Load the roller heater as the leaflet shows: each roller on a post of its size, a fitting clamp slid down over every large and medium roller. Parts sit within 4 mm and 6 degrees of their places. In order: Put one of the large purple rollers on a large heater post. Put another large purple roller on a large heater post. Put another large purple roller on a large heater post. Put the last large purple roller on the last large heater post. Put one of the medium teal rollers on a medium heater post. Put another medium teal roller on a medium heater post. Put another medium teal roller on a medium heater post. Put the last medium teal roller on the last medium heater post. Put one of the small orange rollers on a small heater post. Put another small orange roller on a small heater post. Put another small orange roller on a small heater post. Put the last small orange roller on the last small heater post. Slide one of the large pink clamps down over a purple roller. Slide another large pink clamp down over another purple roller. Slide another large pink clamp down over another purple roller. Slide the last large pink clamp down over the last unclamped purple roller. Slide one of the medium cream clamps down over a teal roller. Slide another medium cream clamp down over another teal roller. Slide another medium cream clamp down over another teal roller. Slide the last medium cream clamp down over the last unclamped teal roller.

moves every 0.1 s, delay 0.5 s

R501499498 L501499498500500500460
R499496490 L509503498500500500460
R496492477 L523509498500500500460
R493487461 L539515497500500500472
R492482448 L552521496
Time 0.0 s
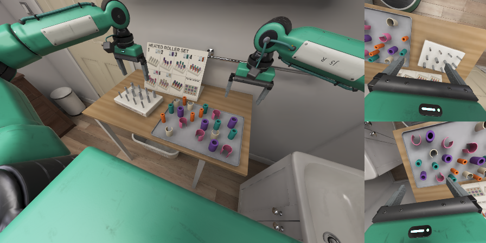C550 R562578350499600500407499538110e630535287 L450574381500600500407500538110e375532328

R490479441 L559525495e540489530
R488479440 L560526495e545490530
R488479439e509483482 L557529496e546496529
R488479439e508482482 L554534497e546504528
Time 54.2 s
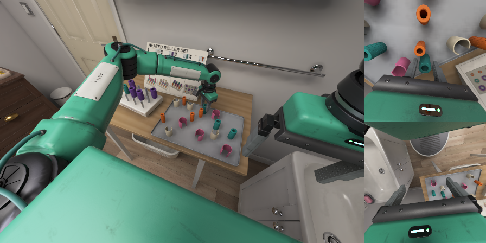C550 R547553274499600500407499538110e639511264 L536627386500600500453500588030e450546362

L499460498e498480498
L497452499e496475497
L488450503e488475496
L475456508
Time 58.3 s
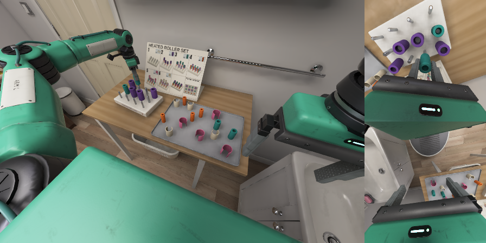C550 R548553274499600500407499538110e639511264 L430605427500600500453500588029e389542343

L501519499
L501509499
hold
L500499499
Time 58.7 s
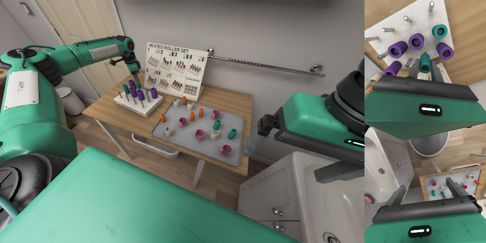C550 R548553274499600500407499538110e639511264 L430612427500600500453500588029e389544343

hold
L500499499500500500511
hold
hold
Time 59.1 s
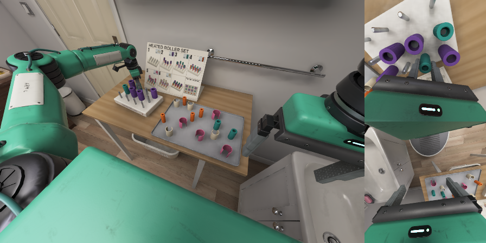C550 R548553274499600500407499538110e639511264 L430619427500600500453500588029e390547344

hold
L501496498
L501482498
L503467497
L516464489
L531471479e502487500
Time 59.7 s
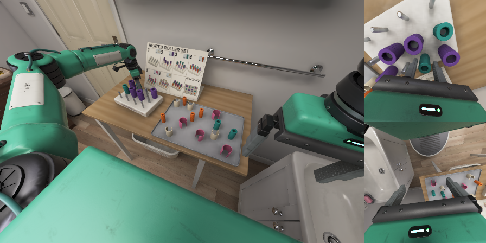C550 R548553274499600500407499538110e639511264 L430619427500600500453500588040e390547344

L543483472e504488501
L550493469
L552500468
L552501468
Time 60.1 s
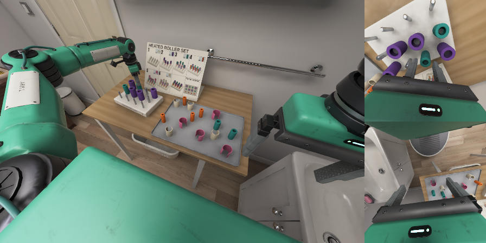C550 R548553274499600500407499538110e639511264 L431610426500600500453500588040e389545343

L552501467e518495511
L553501467e521494512
L553501467500500500500e523496513
L553501467e527495514
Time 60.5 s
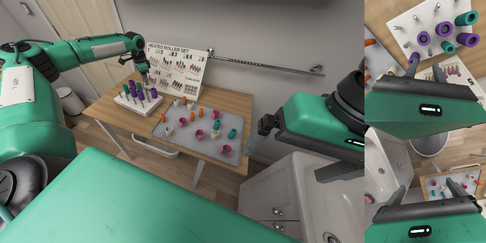C550 R548553274499600500407499538110e639511264 L450604415500600500453500588040e390540343

L552501467
L552501467
L552501467
L552501467e540496514
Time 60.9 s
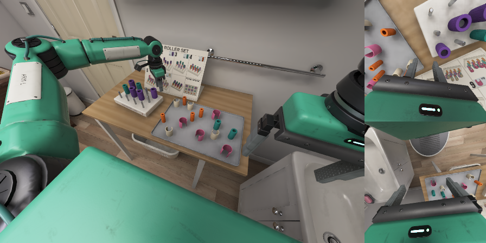C550 R548553274499600500407499538110e639511264 L475606400500600500453500588040e398538348

L552501468e543495513
L552501467e544495511
L552502467e548499510
L552501467e550500508
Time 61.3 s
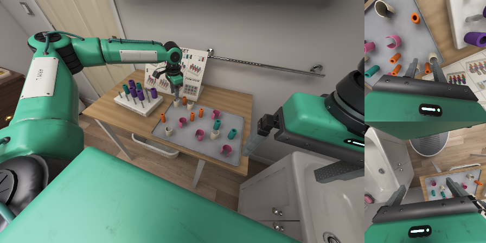C550 R548553274499600500407499538110e639511264 L495606388500600500453500588040e408537353

L551502467e550499505
L550505468e551502503
L547511470e550506501
L541517474
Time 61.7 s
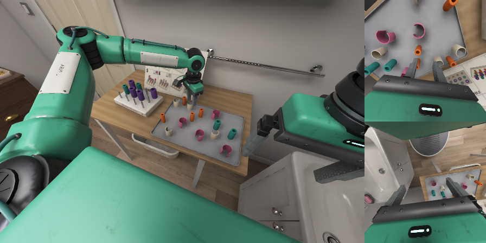C550 R547553274499600500407499538110e639511264 L520608373500600500453500588040e430534359

L527520483
L512518492
L502511497
hold
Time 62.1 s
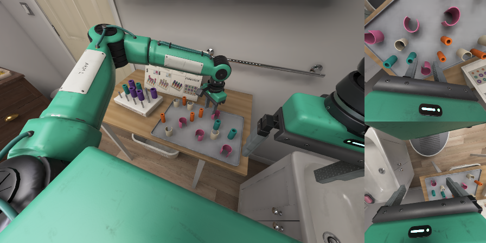C550 R547553274499600500407499538110e639511264 L542610360500600500453500588040e451535360

L499499499
hold
hold
hold
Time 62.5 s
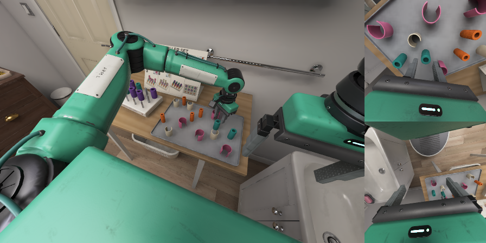C550 R547553274499600500407499538110e638511264 L549617355500600500453500588040e459538360

L498499500
L497500500
L498500500
hold
hold
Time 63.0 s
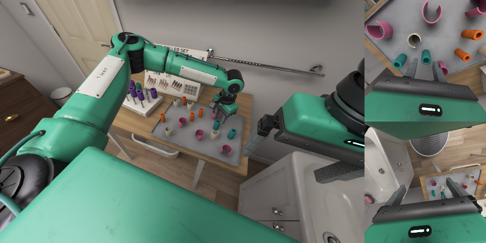C550 R547553274499600500407499538110e639511264 L549618355500600500453500588040e459539360

hold
L499509500
L499519500
L499522500
L499518500e506508500
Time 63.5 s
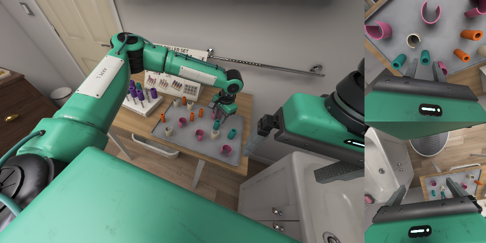C550 R547553274499600500407499538110e639511264 L549618355500600500453500588040e459539361

L499511499e504505500
hold
hold
hold
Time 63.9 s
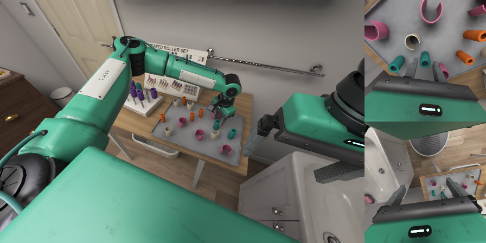C550 R547553274499600500407499538110e639511264 L549623355500600500453500588040e459542361

L499499500500500500485
hold
hold
hold
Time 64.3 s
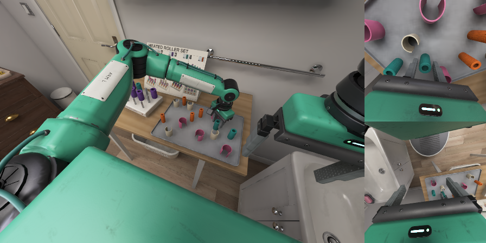C550 R547553274499600500407499538110e639511264 L549628355500600500453500588040e460544361

L499497499
L499487499
L500474499
L499461499
L497452500e494475497
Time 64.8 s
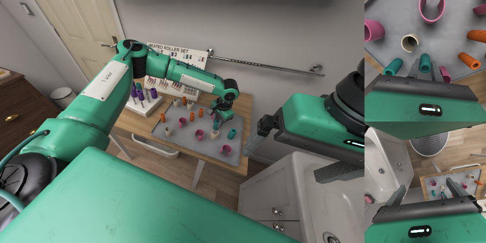C550 R547553274499600500407499538110e639511264 L549628355500600500453500588030e460544361

L487450506e484473497
L474455514e472479498
L458470524e459489499
L448484531e451498499
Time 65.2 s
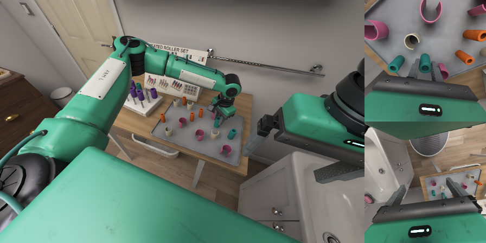C550 R547553274499600500407499538110e639511264 L549620355500600500453500588030e459542361

L443494533e448502497
L443496533e450505495
L443497533e451504492
L444497533
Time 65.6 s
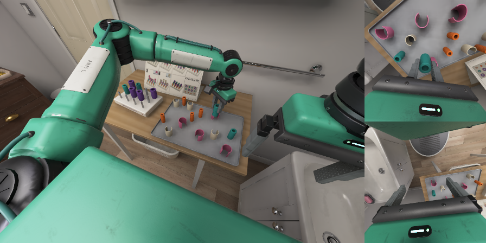C550 R547553274499600500407499538110e638511264 L541601360500600500453500588030e451531360

L444497533
L444497533e462507488
L443497533e465505487
L444496533e469506487
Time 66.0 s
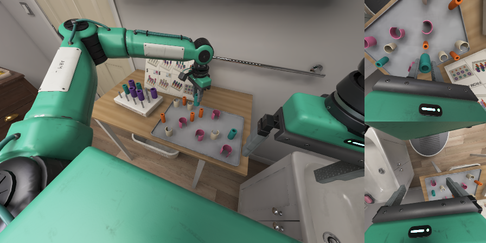C550 R547553274499600500407499538110e639511264 L518598374501600500453500588030e429531358

L444496533e472506487
L444497533e476506488
L444497533e479506489
L445498533e484505491
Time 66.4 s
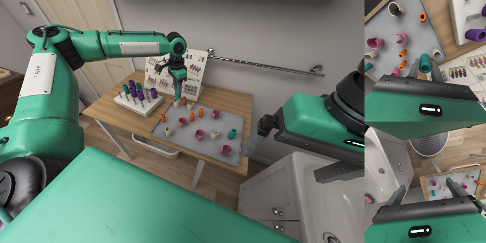C550 R547553274499600500407499538110e639511264 L490597390500600500453500588030e406534351

L447500532
L451503529
L464508521
L479510512
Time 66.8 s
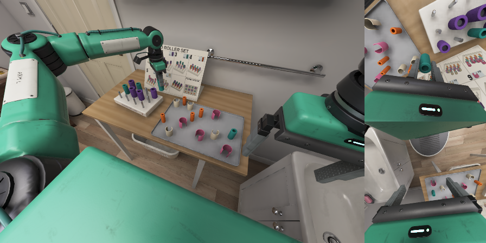C550 R548553274499600500407499538110e639511264 L469596403500600500453501588030e397536347

L492506504
L499501500
hold
hold
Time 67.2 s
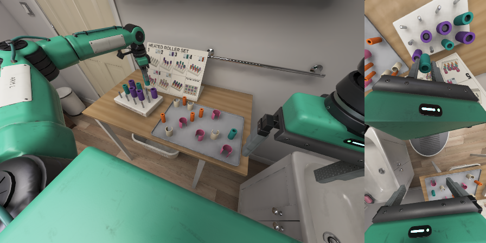C550 R548553274499600500407499538110e639511264 L447598417500600500453501588030e390539343

hold
hold
L501498498
L502498498
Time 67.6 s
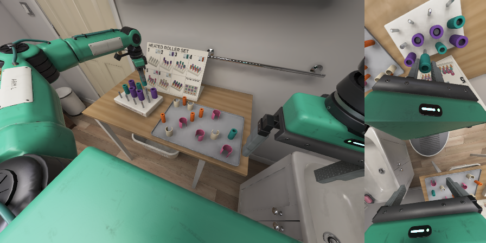C550 R548553274499600500407499538110e639511264 L443600419500600500453500588030e389541343

L502498498
hold
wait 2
L500504499
L500509499
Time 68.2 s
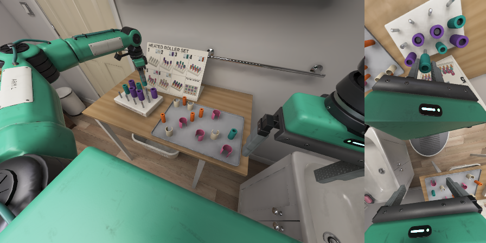C550 R548553274499600500407499538110e639511264 L443600419500600500453500588030e389541343

L500511499e503500502
L500510499e503500502
L501510499
L501513499
L501518499
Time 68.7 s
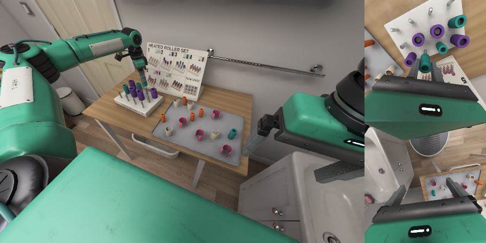C550 R548553274499600500407499538110e639511264 L443602419500600500453500588030e389541343

L500523499
L500523499
L501518499
L501510498
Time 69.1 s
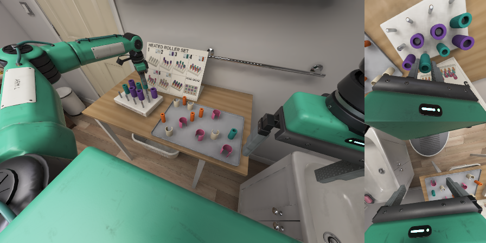C550 R548553274499600500407499538110e639511264 L443608419500600500453500588030e390542343

hold
hold
L500499499500500500511
hold
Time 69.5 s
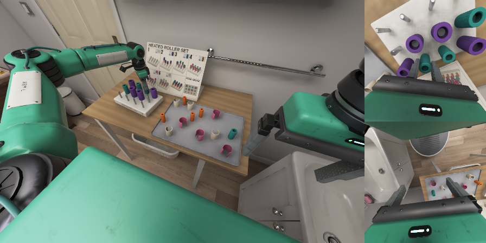C550 R548553274499600500407499538110e639511264 L443617419500600500453500588030e390545344

hold
L501499498
L501490498
L500474498
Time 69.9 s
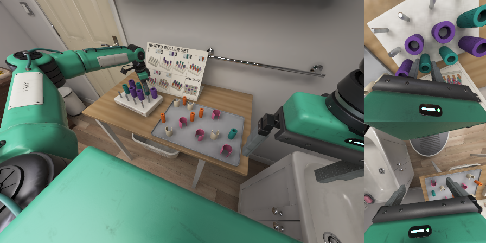C550 R548553274499600500407499538110e639511264 L443618419500600500453500588031e390546344

L509464493e502486500
L525466483e505485502
L540476473e508489504
L549489468e512493507
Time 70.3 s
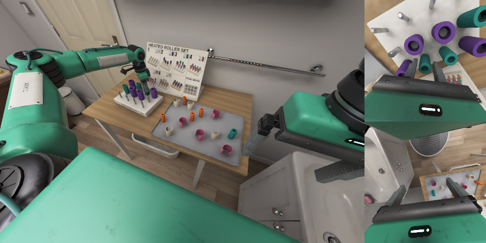C550 R548553274499600500407499538110e639511264 L443617419500600500453500588041e390546344

L552498465e515495509
L553501465e520496512
L553501464e523496513
L554501464e526497514
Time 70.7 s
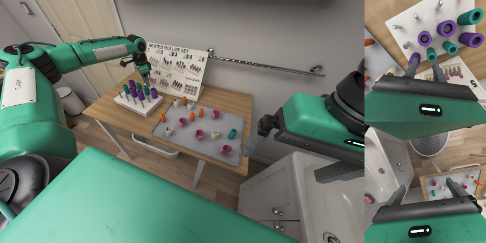C550 R548553274499600500407499538110e639511264 L450606415500600501453500588041e390542343

L554501464e531495515
L554502464e534495515
L553501464e537496515
L553501464e539497514
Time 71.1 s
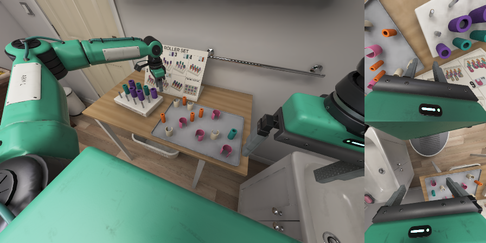C550 R548553274499600500407499538110e639511264 L472605400500600501453499588041e395539347

L553501464e543497513
L553502464e546499512
L553501465e549498510
L553501465e551499508
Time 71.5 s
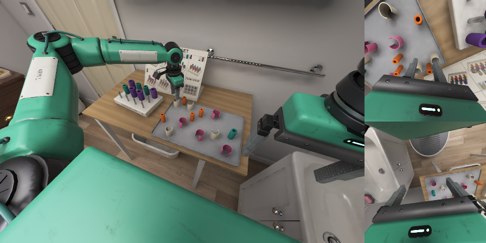C550 R547553274499600500407499538110e639511264 L495606385500600501453499588041e407536353

L553501464e553499505
L553501464e555500502
L553502464e555501499
L552503465e556503496
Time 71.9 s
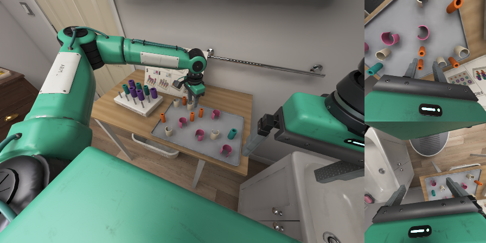C550 R547553274499600500407499538110e639511264 L518607371500600500453500588041e425535358

L550507466e555506493
L547513468e552510491
L536518475e541513492
L520520485e525513495
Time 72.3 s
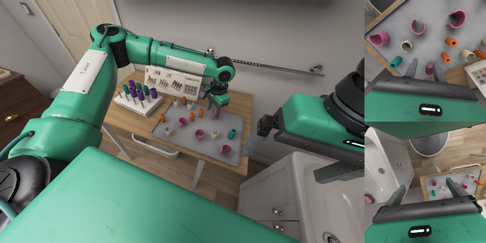C550 R547553274499600500407499538110e639511264 L541608356500600500453500588041e448534360

L507515494
L500507498
L499501500
L499499500
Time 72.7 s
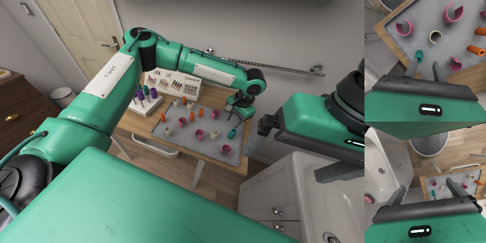C550 R547553274499600500407499538110e638511264 L562612342499600500453499588041e471536358

hold
hold
hold
L497499501
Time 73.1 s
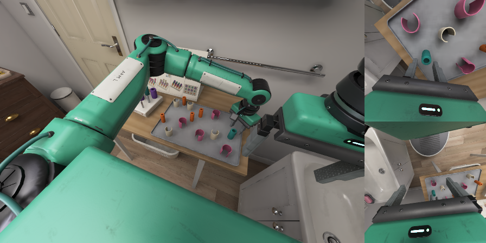C550 R547553274499600500407499538110e639511264 L566618340500600500453500588041e478539356

hold
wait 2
L498510500
L498520500
L499523500
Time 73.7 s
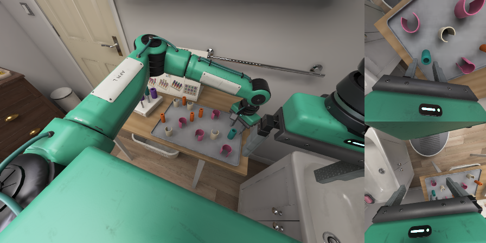C550 R547553274499600500407499538110e639511264 L566618340500600500453500588041e477539357

L499519500
L499511500
hold
L499499499
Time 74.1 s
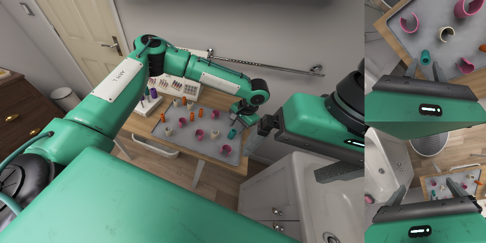C550 R547553274499600500407499538110e639511264 L566619340500600500453500588041e477540357

hold
L499499499500500500485
hold
hold
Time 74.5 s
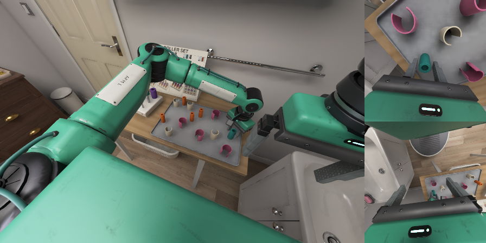C550 R547553274499600500407499538110e638511264 L565628341500600500453500588041e478545357

hold
L498497500
L498489500500500500495
L499479499e499487499
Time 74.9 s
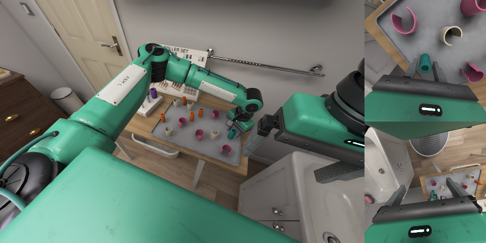C550 R547553274499600500407499538110e639511264 L566628340500600500453500588030e478545357

L499468499
L497459500
L490453503
L480452508e477476502
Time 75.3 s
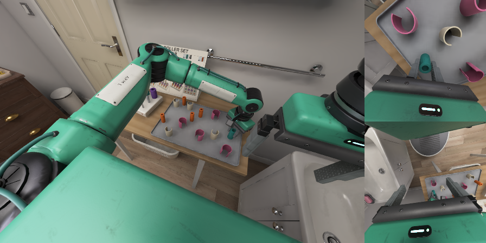C550 R547553274499600500407499538110e638511264 L565627341500600500453500588030e478545357

L464462517e462479505
L451476524e450488507
L444489528e444497507
L443495529e443501504
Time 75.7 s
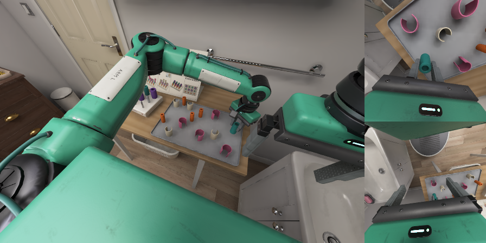C550 R547553274499600500407499538110e638511264 L565612341500600500453500588030e476538357

L443498528e443503501
L442497528e444502497
L442497528
L443497528
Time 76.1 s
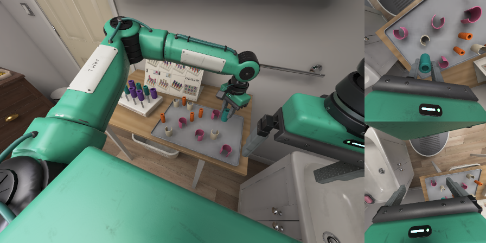C550 R547553274499600500407499538110e639511264 L549599349500600500453500588030e460530359

L443497528
L443497528e452505486
L443498528e455504484
L444497528e459506483
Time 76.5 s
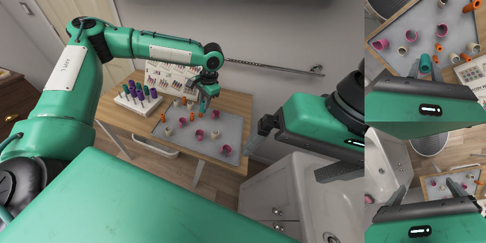C550 R547553274499600500407499538110e639511264 L521597363500600500453500588030e429530358

L444497528e461508482
L444497528e464508481
L443497528e467509481
L444498527e471510482
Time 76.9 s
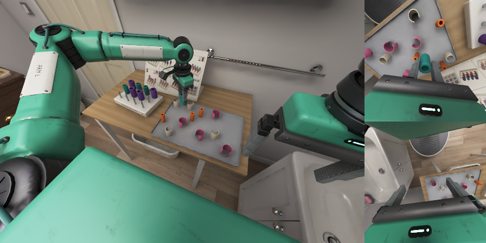C550 R547553274499600500407499538110e639511264 L497597375500600500453500588030e407533352

L446500526e476509484
L451504524e482507487
L465508518e489507492
L480510510e495504496
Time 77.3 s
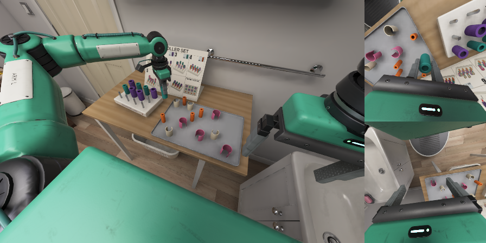C550 R548553274499600500407499538110e639511264 L475596386500600500453500588030e394535345

L492507503
hold
hold
hold
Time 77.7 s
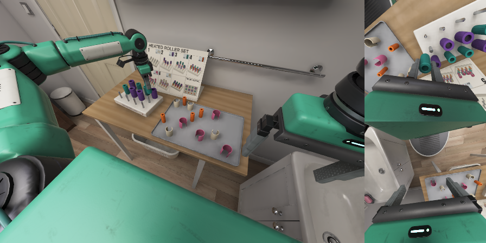C550 R548553274499600500407499538110e639511264 L453598397500600500453500588030e383540338

hold
hold
L502499499
L503499498
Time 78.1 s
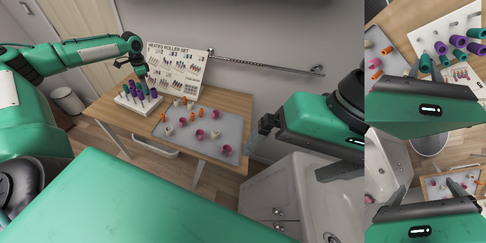C550 R548552274499600500407499538110e639511264 L449600399500600500453500588030e381540336

hold
L501498498
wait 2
L500504499
L500510499
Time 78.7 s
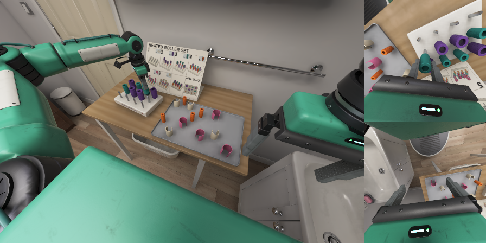C550 R548552274499600500407499538110e639511264 L450600399500600500453500588030e381540336

L500512499
L500510500
L500510499
L501512499
L501518499
